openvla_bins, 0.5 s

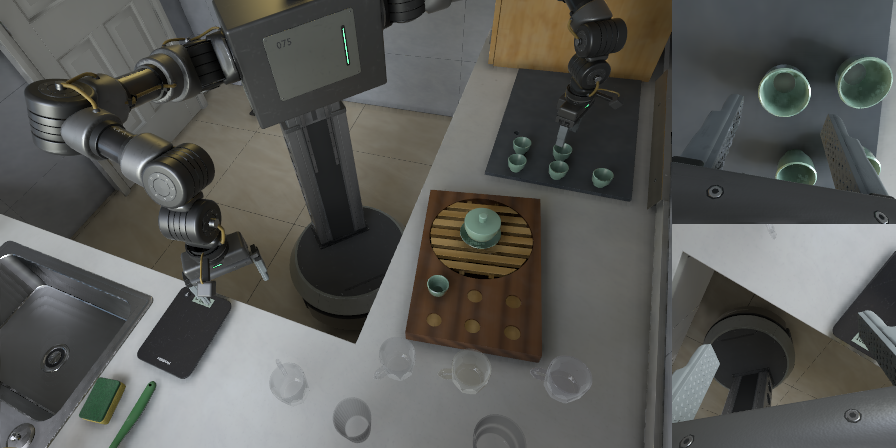R -197 119 862, 16 61 78, -92 37 -10, 110. L 642 -248 1227, 16 61 78, -69 63 -35, 62. Base. Camera 1010, -16 -61 -78

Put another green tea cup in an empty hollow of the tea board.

128 128 128 128 128 128 255 133 149 154 128 128 128 144 128 128 128
